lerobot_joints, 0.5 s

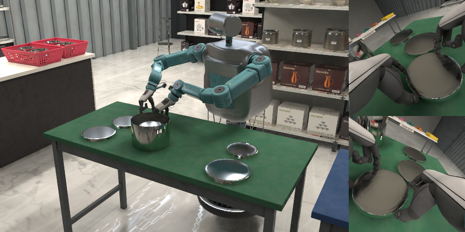R joints 60 65 -66 119 44 -53 66, 511 -239 25, 0 27 -96, 100 -1 0, 43, tips 11 7 124, 14 86 125, 6 44 65. L joints 78 2 -88 90 30 -77 97, 512 -120 25, 0 -26 -96, -100 -1 0, 41, tips 12 -8 124, 14 -85 125, 6 -45 65. Torso joints 234. Base. Camera 1656 1483 803, -57 -74 -36, -79 62 -1
{"right_j1.pos": 59.7, "right_j2.pos": 64.9, "right_j3.pos": -65.9, "right_j4.pos": 118.5, "right_j5.pos": 44.1, "right_j6.pos": -53.2, "right_j7.pos": 65.8, "right_grip.pos": 45, "right_thumb_x.pos": 11.4, "right_thumb_y.pos": 7.2, "right_thumb_z.pos": 123.8, "right_index_x.pos": 13.8, "right_index_y.pos": 86.3, "right_index_z.pos": 125.3, "right_middle_x.pos": 6.5, "right_middle_y.pos": 43.8, "right_middle_z.pos": 65.4, "left_j1.pos": 78.3, "left_j2.pos": 1.9, "left_j3.pos": -88.1, "left_j4.pos": 89.9, "left_j5.pos": 29.8, "left_j6.pos": -77.3, "left_j7.pos": 97.0, "left_grip.pos": 43, "left_thumb_x.pos": 11.6, "left_thumb_y.pos": -8.3, "left_thumb_z.pos": 123.7, "left_index_x.pos": 14.2, "left_index_y.pos": -84.7, "left_index_z.pos": 125.2, "left_middle_x.pos": 6.3, "left_middle_y.pos": -44.6, "left_middle_z.pos": 65.4, "t1.pos": 234.4, "forward.pos": 0.0, "left.pos": 0.0, "turn_left.pos": 0.0}

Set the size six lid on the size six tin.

{"right_j1.pos": 67.6, "right_j2.pos": 63.2, "right_j3.pos": -61.9, "right_j4.pos": 121.2, "right_j5.pos": 52.7, "right_j6.pos": -62.8, "right_j7.pos": 64.1, "right_grip.pos": 29, "right_thumb_x.pos": 14.4, "right_thumb_y.pos": 11.2, "right_thumb_z.pos": 123.9, "right_index_x.pos": 15.5, "right_index_y.pos": 81.5, "right_index_z.pos": 125.6, "right_middle_x.pos": 6.5, "right_middle_y.pos": 43.8, "right_middle_z.pos": 65.3, "left_j1.pos": 84.7, "left_j2.pos": 3.6, "left_j3.pos": -83.0, "left_j4.pos": 94.1, "left_j5.pos": 36.9, "left_j6.pos": -82.2, "left_j7.pos": 94.2, "left_grip.pos": 27, "left_thumb_x.pos": 15.1, "left_thumb_y.pos": -15.1, "left_thumb_z.pos": 123.8, "left_index_x.pos": 15.7, "left_index_y.pos": -79.4, "left_index_z.pos": 125.3, "left_middle_x.pos": 6.3, "left_middle_y.pos": -44.6, "left_middle_z.pos": 65.2, "t1.pos": 233.7, "forward.pos": 0.0, "left.pos": 0.0, "turn_left.pos": 0.0}
